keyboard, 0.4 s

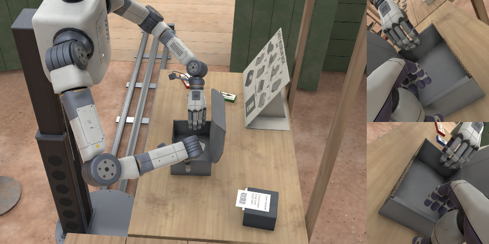R 25 1257 1201, 1 100 6, 10 -6 99, 55, tips 15 11 124, 21 82 126, 4 82 125, -13 82 122, -27 84 109. L 41 1256 1428, 0 99 -13, 3 13 99, 56, tips 16 -11 124, 21 -82 125, 4 -82 126, -13 -83 121, -28 -85 109. Base. Camera 2134, 0 66 75, 100 0 0

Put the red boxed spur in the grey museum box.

R> a3 r63 s23 k4 e13 j1 L> a1 r62 w24 i6 q13 j1 x1
